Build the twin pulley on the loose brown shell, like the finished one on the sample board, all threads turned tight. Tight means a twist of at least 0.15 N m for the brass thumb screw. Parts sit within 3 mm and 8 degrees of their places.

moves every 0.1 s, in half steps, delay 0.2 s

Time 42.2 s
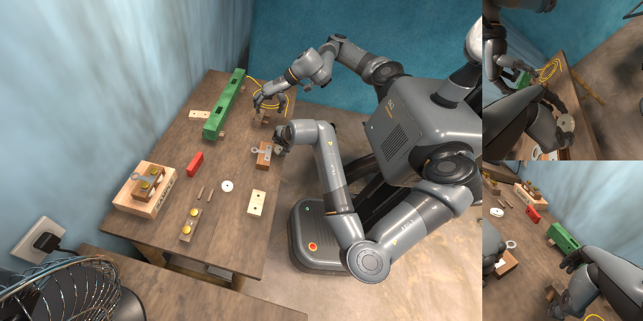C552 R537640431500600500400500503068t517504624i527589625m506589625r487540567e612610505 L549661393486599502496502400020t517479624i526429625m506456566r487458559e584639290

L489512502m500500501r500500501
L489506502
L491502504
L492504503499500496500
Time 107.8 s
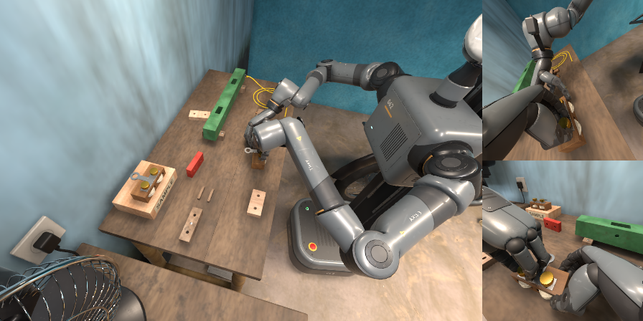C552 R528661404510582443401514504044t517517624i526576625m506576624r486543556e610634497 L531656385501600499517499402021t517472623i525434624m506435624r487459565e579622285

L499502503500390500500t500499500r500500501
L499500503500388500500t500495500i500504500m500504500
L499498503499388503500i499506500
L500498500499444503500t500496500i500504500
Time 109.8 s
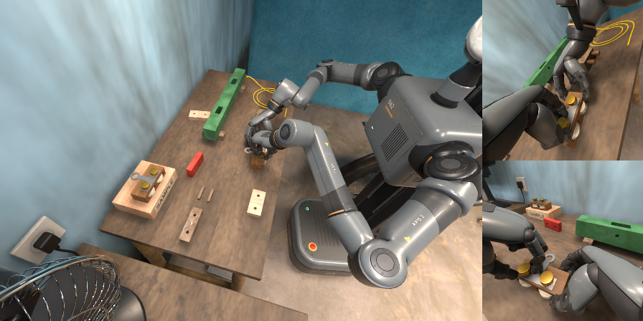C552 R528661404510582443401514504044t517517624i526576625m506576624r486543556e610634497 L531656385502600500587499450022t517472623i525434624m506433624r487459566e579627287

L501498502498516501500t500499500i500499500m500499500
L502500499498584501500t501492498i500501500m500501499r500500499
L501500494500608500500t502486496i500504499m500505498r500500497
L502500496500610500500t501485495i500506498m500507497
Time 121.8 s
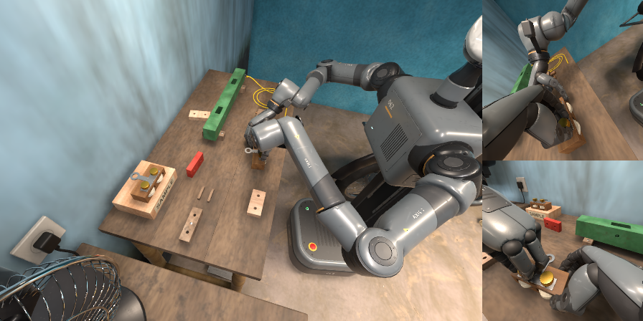C552 R528661404510582443401514504043t517516624i526576625m506576625r486543556e610634497 L531656384501600499505499400019t517471624i525437625m506435625r487459559e577618286

Ri501490499m499487496 L499500503501396502500t500503500i500496500m500496500
Ri501490498m499487496 L498500504501392502500i500498500
Ri501490498m499487496 L499498503501390502500t499494500i500505500m500506500r500501508
Ri501490498m499487496 L498498501501388502500t499494500m500510500
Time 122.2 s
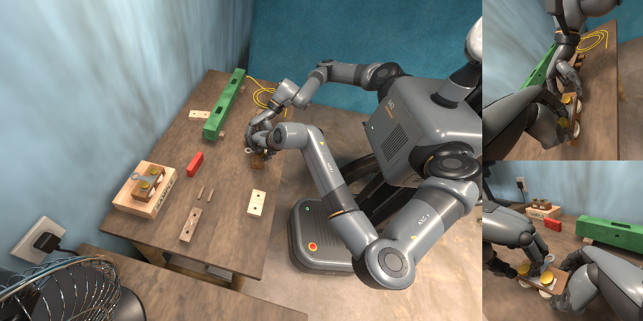C552 R528661404510582443401514504043t517517624i526576625m506576625r486543556e610634497 L531656385502600500573499432026t517473624i525432625m506430625r487459559e580622284

Ri501490499m499487496 L498498501499422503500i499506500m500506499
Ri501490499m499487496 L499500503498506501500t500498499i500502499
Ri501490499m499487496 L502500499497578499500t502492498i500504499m500503498r500500499
Ri501490498m499487496 L502500496500608500500t502487496i500505498m500505498r500500497
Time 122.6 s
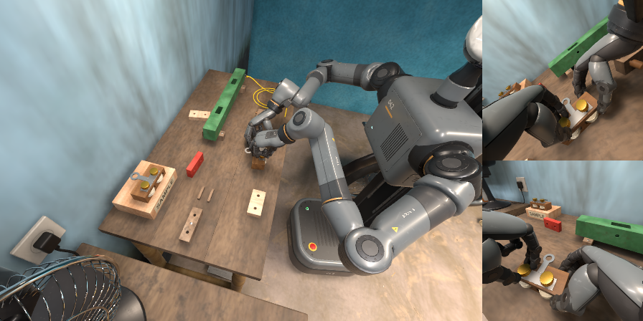C552 R528661405510582443401514504043t516517624i526576625m506576625r486543556e610634497 L531656385501600500595499470017t516470624i525437625m506436625r487460567e577625290

Ri501490498m499487496 L501498497501602502500t501486496i499507498m500506498
Ri501490498m499487496 L500498500501572502500t501485495i499509497m500507497r500500497
Ri501491499m499487496 L501498502502548499500r500500497
Ri501491499m499487496 L501498502502538499500t501486496i499508498r500500497
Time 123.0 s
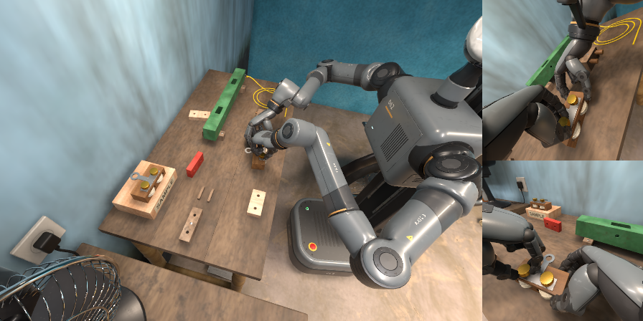C552 R528661404510582443401514504043t516517623i526576624m506576624r486543556e610634497 L531656384500600500559499419015t517468623i525436625m506436625r487460564e581621283

Ri501491499m499487496 L500498500500534500500t501490497i500506498m500505498r500500497
Ri501490499m499487496 L501498502500534500500r500500497
Ri501490499m499487496 L501498502500538500500t500491498i500505499m500504499
Ri501490499m499487496 L502498499500562500500t500496499i500502500m500501500r500500501
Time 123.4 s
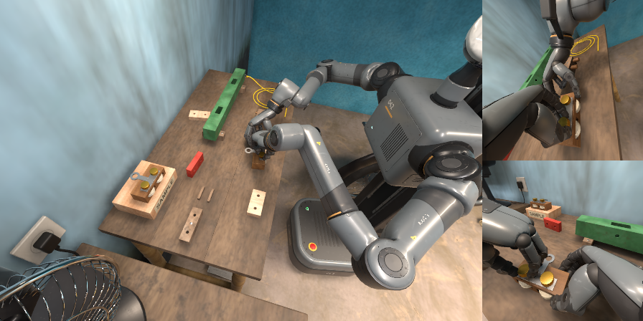C552 R528661404510582443401514504043t516517623i526576625m506576624r486543556e610634497 L531656384501600500534500406015t517469623i525437625m506436624r487460560e580620283

Ri501490498m499487496 L502498499500584500500t500499500i500499500m500499500
Ri501490498m499487496 L500498500500532500500t500501500i500499500m500499500
Ri501491498m499487496 L499500503500450500500t500501500i500498500m500498500
Ri501491499m499487497 L502500499500406500500t500501500i500497500m500497500
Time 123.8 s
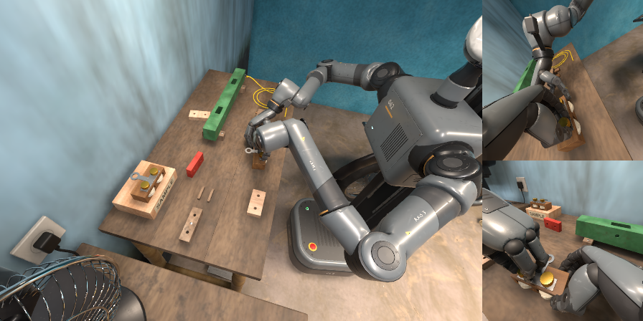C552 R528661404510582443401514504043t516516623i526576625m506576624r486543556e610634497 L531656385501600500493500400019t517471624i525436625m506435625r487460561e576620288

Ri501491499m499487496 L503500501500398500500t501502500i500496500m500497500e523522477
Ri501490499m499487496 L499500503500396500500
Rt503524495i501490498m499487496 L498502504501392502500t500502500r500500502
Ri501490498m499487496 L498500501499388503500t500494500i499506500m500506500r500500506
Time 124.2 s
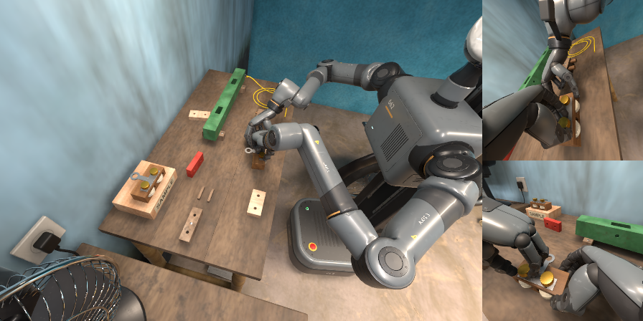C552 R529661404510582443401514504044t516517623i526576625m506576624r486543556e610634497 L531656385502600499561499421024t517473624i525432625m506432625r487460561e581622284

Ri501490498m499487496 L500500500501386502500i499506500m500506500
Ri501490499m499487496 L500498500501436502500i499506500m500506500
Ri501490499m499487496 L501500502498526501500t500496499i500502499m500502499
Ri501491499m499487496 L502500499498588501500t501490497i500504499m500504498r500500499
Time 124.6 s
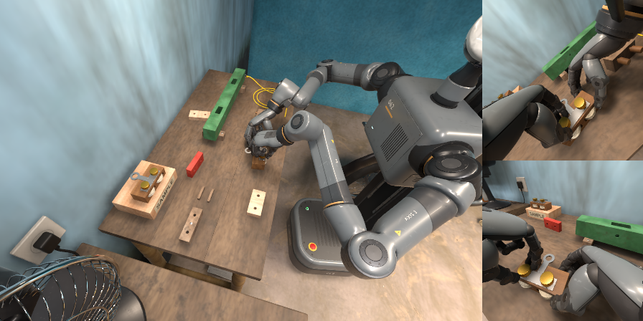C552 R528661404510582443401514504043t516517623i526576624m506576624r486543556e610634497 L531656385501600501598499478018t517470624i525436625m506436625r487460566e576627292

Ri501490499m499487497 L502500496500610500500t502484495i499507498m500506497r500500497
Ri501490499m499487497 L501500497500612500500t501484494i499508497m500508496
Rt504524495i501490499m499487497 L500500500500610500500t501485495r500500497
Ri501490498m499487496 L500498500502608499500t500492498i500504499m500504499r500500499
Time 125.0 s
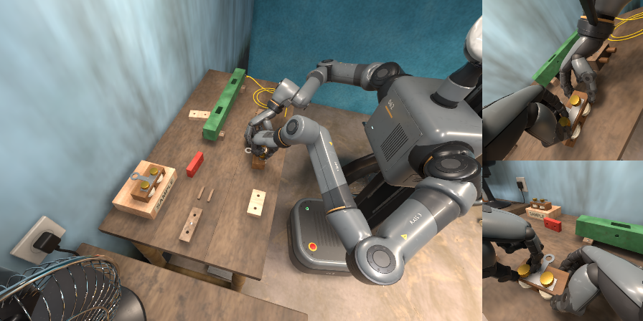C552 R529661404510582444401514504044t516517623i526576625m506577625r486543556e610634497 L531656384501600499566499425015t517468624i525436625m506436625r487460565e581622283

Ri501490498m499487496 L502498499502610499500t500499500i500500501m500500501r500500501
Ri501490498m499487496 L503498501503572501500t500501500i500499500m500498500r500500502
Ri501491499m499487496 L502498503502486499500t500501500i500498500m500498500
Ri501491499m499487497 L501500502499420498500t500501500i500497500m500497500
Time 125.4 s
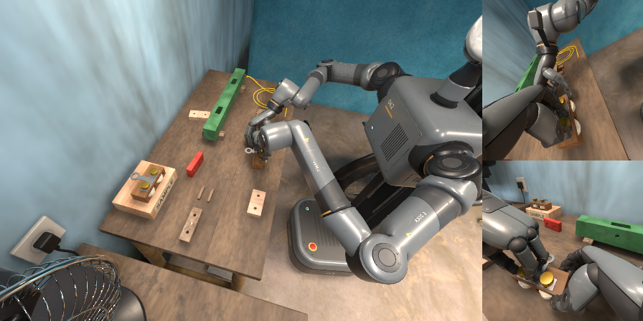C552 R528661404510582443401514503043t516517623i526576625m506576624r486543556e610634497 L531656384501600500495500400017t517470624i525436625m506436625r487460564e576620288

Ri501491499m499487497 L503500501498396501500t500501500i500496500m500497500e528518470
Ri501490498m499487496 L501500502499392503500t500503500i500496500m500496500e518536491
Ri501490498m499487496 L499500503501390502500
Rt502524495i501490499m499487496 L499500503501388502500t500494500i499506500m500505500r500500502
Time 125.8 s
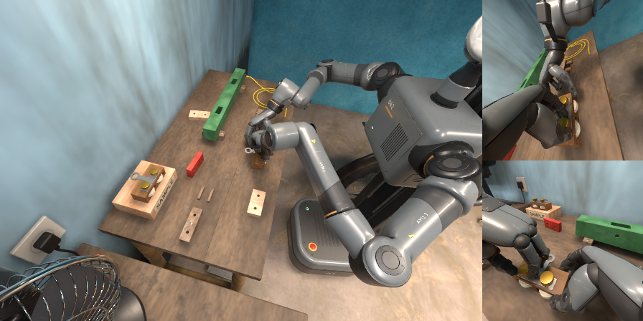C552 R529661404510582443401514504044t517517624i526577625m506576625r486543556e610634497 L531656384501600499547498412023t517472624i525433625m506432625r487460565e581624284

Ri501490499m499487496 L498500501501386502500t500494500i499506500m500508500
Ri501490499m499487496 L498498501501412502500t500494500i499506500m500506500
Ri501490498m499487496 L500498500499496503500t500498499i500502499m500502499
Ri501490498m499487496 L502500499498574501500t501491497i500504498m500503497r500500499
